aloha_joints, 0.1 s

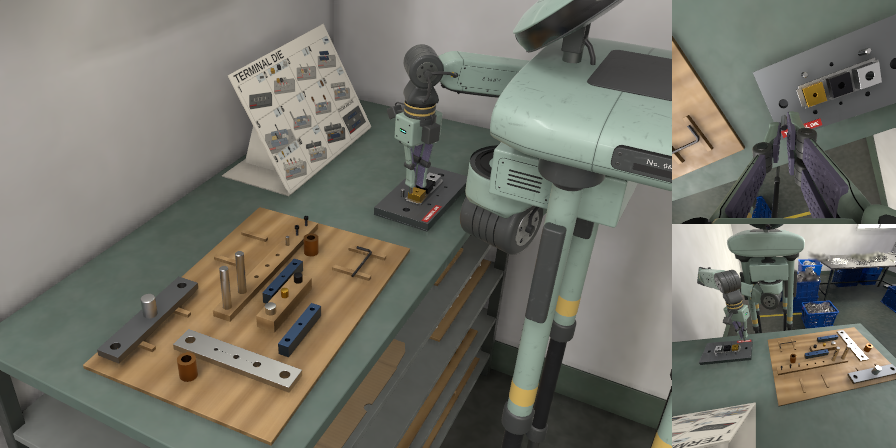R joints 106 104 -60 136 -58 99 58, 465 -152 958, 1 1 -100, -36 -93 -1, 7. Torso joints 605. Base. Camera -77 1091 1707, 43 -72 -54, -86 -51 1
[1.842, 1.816, -1.053, 2.372, -1.020, 1.722, 1.010, 0.06, 0.605, 0.000, 0.000, 0.000]

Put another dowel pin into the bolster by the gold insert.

[1.989, 1.819, -1.082, 2.365, -1.042, 1.707, 0.986, 0.00, 0.605, 0.000, 0.000, 0.000]
